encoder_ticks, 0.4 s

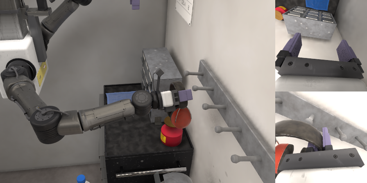R joints 89 64 -83 76 -160 8 -148, 729 -504 458, 99 9 6, 3 -81 58, 11. L joints 135 3 -135 33 -34 110 -159, 605 142 619, 0 0 -100, 0 100 0, 94. Torso joints 510. Base. Camera 456 -1242 983, 10 83 -55, 99 -12 0
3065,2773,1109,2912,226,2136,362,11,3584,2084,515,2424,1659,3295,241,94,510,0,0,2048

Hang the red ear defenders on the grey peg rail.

3095,2764,1071,2885,241,2108,353,0,3584,2084,515,2423,1659,3295,241,94,510,0,0,2048
